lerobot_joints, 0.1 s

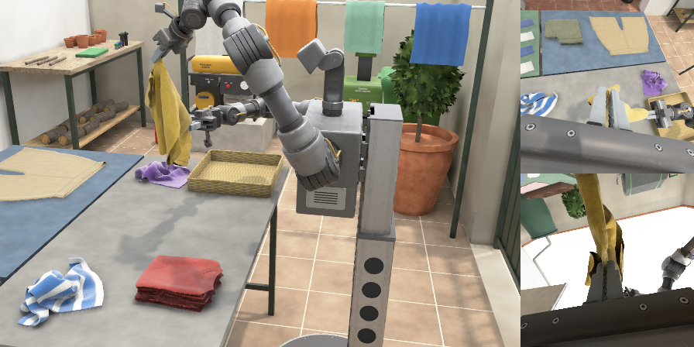R joints 80 52 -85 110 4 26 -94, 539 -88 356, 11 99 11, -99 11 -1, 3. L joints 152 15 -106 76 -69 27 140, 580 88 622, 68 -27 -69, -38 -93 -1, 6. Torso joints 687. Base. Camera -21 1690 923, 16 -92 -37, -98 -18 1
{"right_j1.pos": 80.5, "right_j2.pos": 51.9, "right_j3.pos": -84.7, "right_j4.pos": 109.8, "right_j5.pos": 3.9, "right_j6.pos": 26.4, "right_j7.pos": -94.3, "right_grip.pos": 2, "left_j1.pos": 152.3, "left_j2.pos": 14.8, "left_j3.pos": -105.7, "left_j4.pos": 75.6, "left_j5.pos": -68.7, "left_j6.pos": 26.6, "left_j7.pos": 139.6, "left_grip.pos": 6, "t1.pos": 687.4, "forward.pos": 0.0, "left.pos": 0.0, "turn_left.pos": 0.0}

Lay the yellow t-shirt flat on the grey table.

{"right_j1.pos": 88.8, "right_j2.pos": 54.6, "right_j3.pos": -84.8, "right_j4.pos": 109.9, "right_j5.pos": -5.1, "right_j6.pos": 28.3, "right_j7.pos": -90.0, "right_grip.pos": 0, "left_j1.pos": 151.3, "left_j2.pos": 21.8, "left_j3.pos": -106.3, "left_j4.pos": 80.7, "left_j5.pos": -64.6, "left_j6.pos": 28.9, "left_j7.pos": 135.0, "left_grip.pos": 7, "t1.pos": 686.7, "forward.pos": -0.2, "left.pos": 0.0, "turn_left.pos": 0.0}
